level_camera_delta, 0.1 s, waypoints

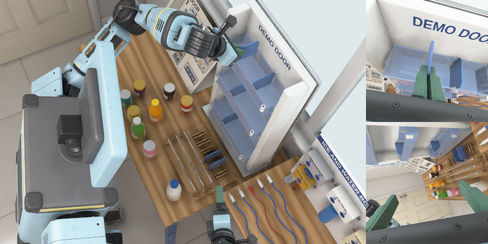R 163 1290 342, 3 46 89, 15 88 -46, 110. L 219 1087 771, 67 65 35, 45 0 -89, 3. Base. Camera 1712, 3 90 43, 100 -4 0

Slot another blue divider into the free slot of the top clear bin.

R499501500499500500500 L518510509500500499497 B500500500
